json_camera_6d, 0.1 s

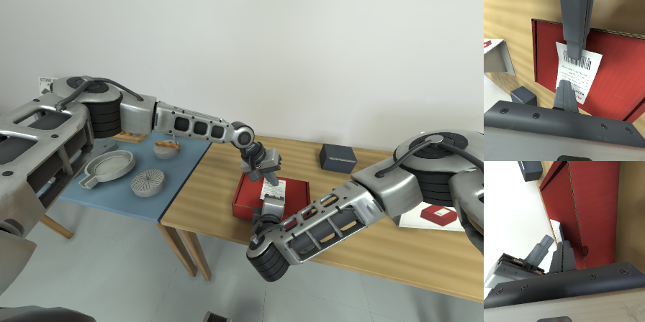R 92 121 490, 22 -24 95, -11 96 27, 0. L 107 69 528, 54 65 53, -81 22 55, 0. Base. Camera 1261, 0 -76 -64
{"right": {"position": [0.092, 0.121, 0.490], "rotation": [0.970, 0.158, -0.183, -0.105, 0.957, 0.271], "gripper": 0.000}, "left": {"position": [0.107, 0.069, 0.528], "rotation": [-0.241, 0.725, -0.645, -0.806, 0.220, 0.549], "gripper": 0.000}, "base": [0.000, 0.000, 0.000]}

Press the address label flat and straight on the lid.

{"right": {"position": [0.092, 0.121, 0.490], "rotation": [0.970, 0.158, -0.183, -0.105, 0.957, 0.270], "gripper": 0.000}, "left": {"position": [0.105, 0.081, 0.527], "rotation": [-0.242, 0.723, -0.647, -0.807, 0.220, 0.548], "gripper": 0.000}, "base": [0.000, 0.000, 0.000]}
